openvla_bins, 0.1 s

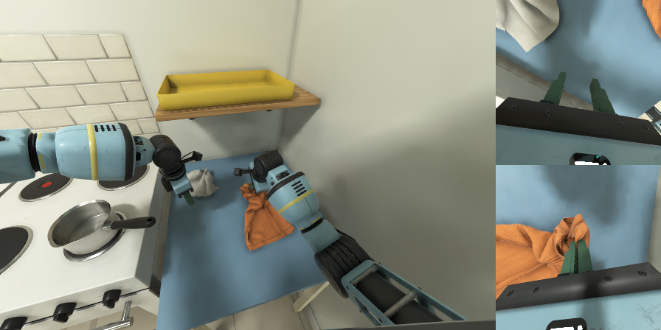R 20 88 692, -21 45 87, -25 -88 39, 3. L -211 111 582, 5 71 71, 58 56 -60, 43. Base. Head -3 40. Camera 1401, 0 -76 -64

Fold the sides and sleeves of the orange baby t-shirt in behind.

126 132 134 126 128 128 2 128 128 128 128 128 128 101 128 128 128 128 128
